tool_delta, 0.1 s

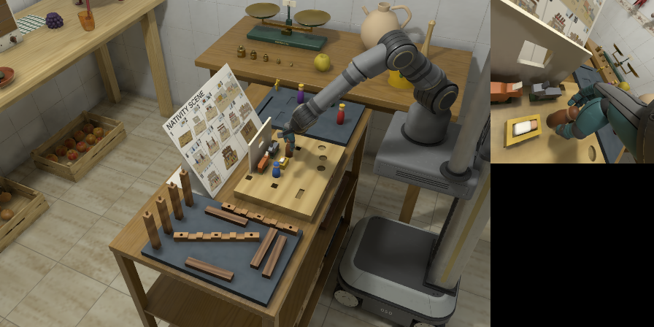R 109 964 1165, 0 100 -1, -22 1 97, 39, tips 13 13 105, 18 65 105, 3 65 105. Base. Camera 1052, -3 67 74, 100 5 0

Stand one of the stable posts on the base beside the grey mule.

R500499469500500500501t500500500i499499500m500500500 B500500500
